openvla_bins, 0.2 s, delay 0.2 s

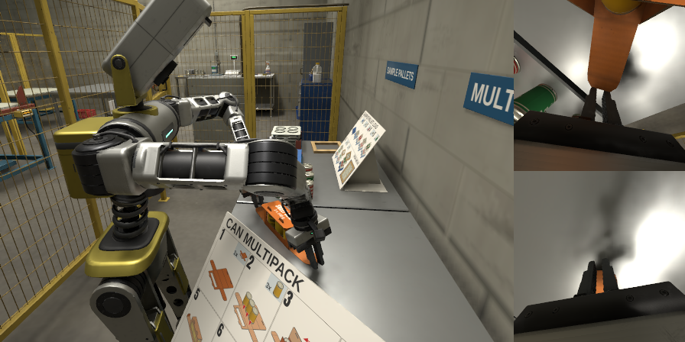R 165 249 823, 30 90 31, -84 40 -36, 12. L 7 125 1143, 17 80 58, -91 35 -22, 12. Base. Camera 563, -2 -93 -37

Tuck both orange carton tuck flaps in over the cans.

128 129 129 110 139 142 28 129 129 126 131 105 141 28 128 128 128
